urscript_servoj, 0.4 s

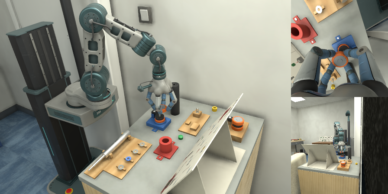R joints 13 -41 2 131 0 46 -75, 469 96 109, 1 0 -100, -22 97 0, 41, tips 0 -29 156, 31 0 157, 0 32 157, -29 0 157. Torso joints 508. Base. Camera 916 -741 744, -46 72 -52, 87 49 -9
servoj([0.2204, -0.7160, 0.0388, 2.2878, 0.0039, 0.8097, -1.3033])
rq_move(190)
set_thumb([0.000, -0.029, 0.156])
set_index([0.031, 0.000, 0.157])
set_middle([0.000, 0.032, 0.157])
set_ring([-0.029, 0.000, 0.157])
set_torso([0.508])
set_base([0.000, 0.000, 0.0000])

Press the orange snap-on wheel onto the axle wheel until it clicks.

servoj([0.1969, -0.7192, 0.0376, 2.3598, 0.0002, 0.7492, -1.1841])
rq_move(213)
set_thumb([0.000, 0.000, 0.141])
set_index([-0.013, 0.000, 0.128])
set_middle([0.000, -0.014, 0.127])
set_ring([0.015, 0.000, 0.128])
set_base([0.000, 0.000, -0.0004])
